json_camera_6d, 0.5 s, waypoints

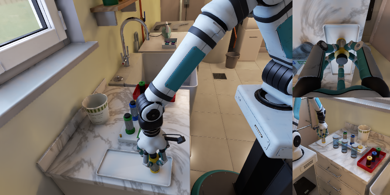R 29 230 638, 8 80 59, -91 30 -29, 33, tips 0 -23 146, 24 -6 146, 15 20 146, -15 20 146, -22 -7 145. Base. Camera 650, -8 -81 -59
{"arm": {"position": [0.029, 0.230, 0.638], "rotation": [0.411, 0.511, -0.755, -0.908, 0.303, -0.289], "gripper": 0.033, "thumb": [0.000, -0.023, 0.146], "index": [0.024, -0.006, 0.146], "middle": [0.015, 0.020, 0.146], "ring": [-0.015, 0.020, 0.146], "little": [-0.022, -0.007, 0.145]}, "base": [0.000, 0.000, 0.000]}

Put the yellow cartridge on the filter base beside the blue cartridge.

{"arm": {"position": [0.015, 0.128, 0.602], "rotation": [0.411, 0.511, -0.755, -0.908, 0.302, -0.289], "gripper": 0.018, "thumb": [0.000, 0.008, 0.124], "index": [-0.017, 0.006, 0.112], "middle": [-0.011, -0.015, 0.112], "ring": [0.010, -0.013, 0.114], "little": [0.016, 0.005, 0.114]}, "base": [0.000, 0.000, 0.000]}
